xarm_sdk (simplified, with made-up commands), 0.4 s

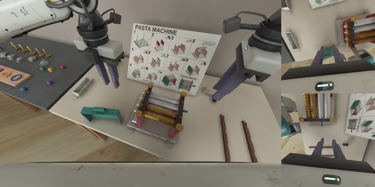R 360 -270 218, 0 0 -100, 88 -48 0, 37. L 418 115 199, 1 0 -100, -40 -92 0, 35. Base. Head 0 53. Camera 144 0 494, 60 0 -80, 0 -100 0
right.set_servo_cartesian([359.6, -269.9, 217.8, 179.8, 0.2, 61.6])
right.set_gripper_position(245)
left.set_servo_cartesian([418.0, 115.2, 199.3, -179.9, -0.4, -23.5])
left.set_gripper_position(231)
base.move(0.0, 0.0, 0.0)
head.move(0.0, 53.1)

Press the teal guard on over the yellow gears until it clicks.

right.set_servo_cartesian([359.4, -269.8, 217.7, 179.8, 0.2, 61.6])
left.set_servo_cartesian([395.7, 132.1, 194.7, -180.4, -0.1, 2.7])
base.move(0.1, -0.1, 0.0)
head.move(-0.1, 53.1)
